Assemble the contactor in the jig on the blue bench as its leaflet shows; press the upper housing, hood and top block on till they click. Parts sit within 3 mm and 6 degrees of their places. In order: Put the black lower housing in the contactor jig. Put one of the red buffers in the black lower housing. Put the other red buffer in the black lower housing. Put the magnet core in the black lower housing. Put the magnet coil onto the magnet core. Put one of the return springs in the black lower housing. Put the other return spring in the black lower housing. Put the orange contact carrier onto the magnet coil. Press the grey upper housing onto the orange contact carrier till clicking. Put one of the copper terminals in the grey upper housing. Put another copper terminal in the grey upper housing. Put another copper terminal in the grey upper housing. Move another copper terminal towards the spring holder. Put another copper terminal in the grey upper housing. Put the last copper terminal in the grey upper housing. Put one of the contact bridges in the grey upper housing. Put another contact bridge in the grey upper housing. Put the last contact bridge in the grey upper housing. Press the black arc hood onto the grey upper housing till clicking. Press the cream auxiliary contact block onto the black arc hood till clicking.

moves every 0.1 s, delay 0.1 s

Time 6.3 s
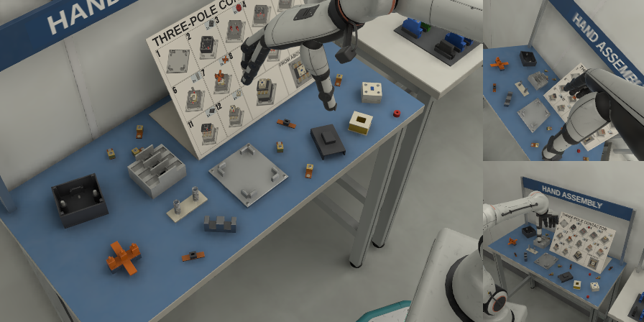C552 R520701453500600501411500545136t521485675i530648677m506649678r482650673l460647646e623628368

hold
B505498500
B516494500
B526490500
B527489500
B518493500
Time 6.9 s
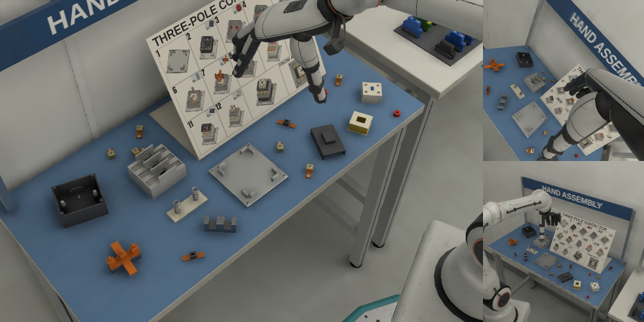C552 R515701459500600501411499545136t521484675i530648677m506649678r482650673l460647646e619628373

hold
R503498497
hold
hold
hold
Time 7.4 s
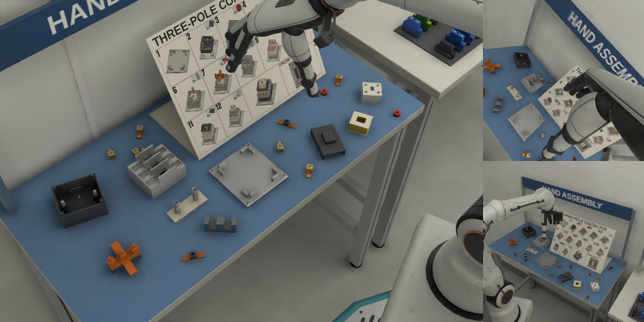C552 R513701461500600501411500545136t521484675i530648677m506649678r482650673l460647646e616628377

hold
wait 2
Ri498500500m500488500r500497501
Ri496500500m500457491r500465500l501486506
Ri493500499m501425462r501423476l505444506
Ri494500499m503430441r503417439l510413476
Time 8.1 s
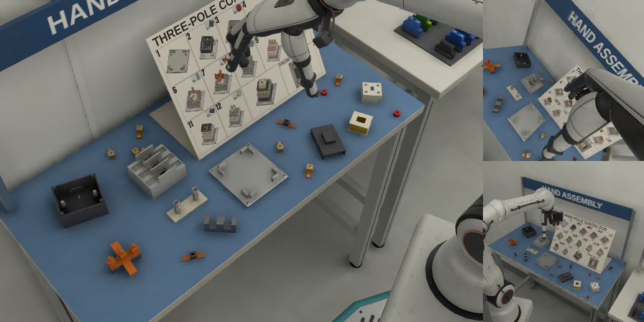C552 R513701461500600501411500545128t521485675i527648677m505619674r482628674l461639650e616628377

Rm505459440r504447424l508427440
Rm503487470l505464437
Ri499500500m500497486l501496462
Rm500500495r500500495l501501491
Rm500500495r500500498l501500497
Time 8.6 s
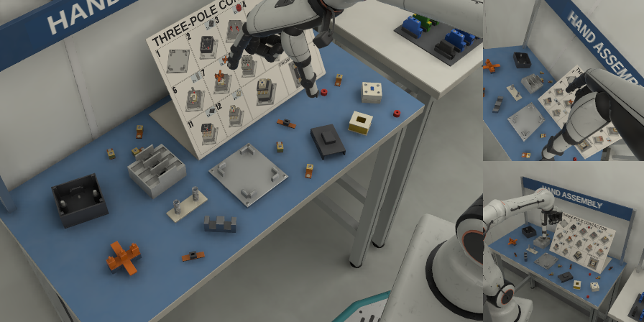C552 R513701461500600501411500545100t521484675i522648676m509562609r486557595l469554588e616628377

R499500500t500503501i500489502l500501497
R493500498500502500500t500509501i500483502
R483502496500504500500t500511501i500483501
R470510493500506500500t500511500i500494500
R460518491500508500500t500512500i500496500l501500500
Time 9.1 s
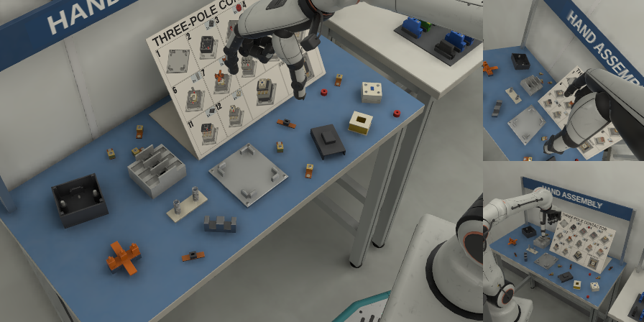C552 R507702460500600500413500549081t522494677i521630678m509562606r486557594l469556585e615628378

R453523489500509500500t500504501i500494501m500500499l501500499
R449525488501510501500t500501500i500498500m500500499l501500500
R448526487501510501500t500502500i500499500m499500500
R449525487501510501500t500513500i500491500m500500498r500500498l500500498
R448525488501510502500t499500500i500501500m500500499r500500499l500500499
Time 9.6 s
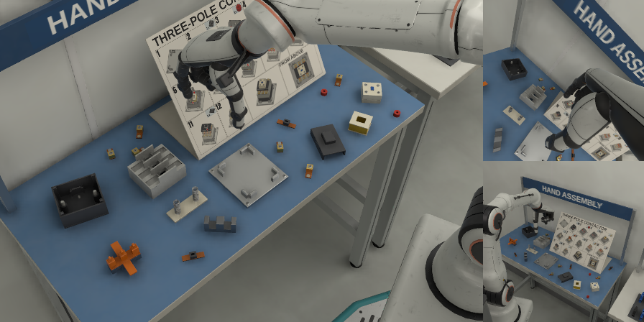C552 R481715454501600500423501563071t522502677i521627678m508562605r486557594l470556585e601627390

R449525488501510502500t499500500m500500501r500500501l500500501
R449525488501510502500t500496500m500500502l500500501
R449525488501510501500i500502500r500500501
R449525488500510501500
R450525488500510502500
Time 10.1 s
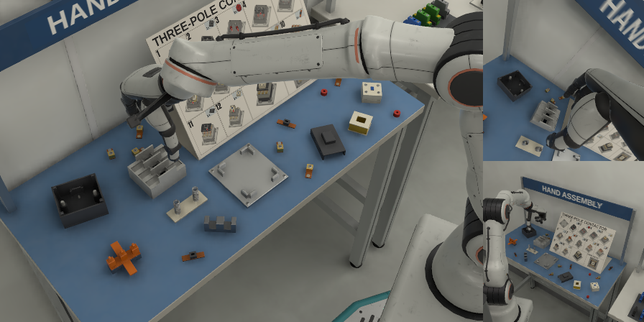C552 R452729447501600500436501577070t521504677i521628678m509562606r486557594l469556585e575633397

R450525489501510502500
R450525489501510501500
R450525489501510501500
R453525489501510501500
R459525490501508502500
